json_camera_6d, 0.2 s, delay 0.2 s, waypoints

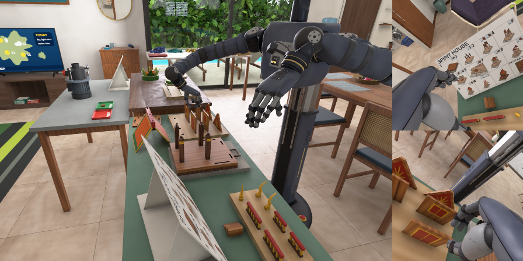R -19 -137 1289, 3 89 45, 98 -11 16, 22, tips 15 28 124, 24 65 125, 6 65 125, -10 40 66, -22 39 60. L 193 -39 645, -1 90 44, 85 -23 47, 96, tips 15 12 123, 21 -106 124, 4 -106 125, -13 -107 122, -28 -104 102. Base. Camera 632, 1 -90 -44
{"right": {"position": [-0.019, -0.137, 1.289], "rotation": [-0.191, -0.438, 0.879, 0.981, -0.111, 0.158], "gripper": 0.022, "thumb": [0.015, 0.028, 0.124], "index": [0.024, 0.065, 0.125], "middle": [0.006, 0.065, 0.125], "ring": [-0.010, 0.040, 0.066], "little": [-0.022, 0.039, 0.060]}, "left": {"position": [0.193, -0.039, 0.645], "rotation": [-0.523, -0.383, 0.761, 0.852, -0.226, 0.472], "gripper": 0.096, "thumb": [0.015, 0.012, 0.123], "index": [0.021, -0.106, 0.124], "middle": [0.004, -0.106, 0.125], "ring": [-0.013, -0.107, 0.122], "little": [-0.028, -0.104, 0.102]}, "base": [0.000, 0.000, 0.000]}

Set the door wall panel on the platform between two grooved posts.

{"right": {"position": [-0.016, -0.128, 1.319], "rotation": [-0.267, -0.430, 0.862, 0.963, -0.146, 0.226], "gripper": 0.022, "thumb": [0.015, 0.029, 0.124], "index": [0.024, 0.065, 0.125], "middle": [0.006, 0.064, 0.125], "ring": [-0.010, 0.041, 0.065], "little": [-0.021, 0.039, 0.060]}, "left": {"position": [0.193, -0.040, 0.645], "rotation": [-0.523, -0.383, 0.761, 0.852, -0.225, 0.473], "gripper": 0.096, "thumb": [0.015, 0.012, 0.123], "index": [0.021, -0.106, 0.124], "middle": [0.004, -0.106, 0.125], "ring": [-0.013, -0.107, 0.122], "little": [-0.028, -0.104, 0.102]}, "base": [0.000, 0.000, 0.000]}
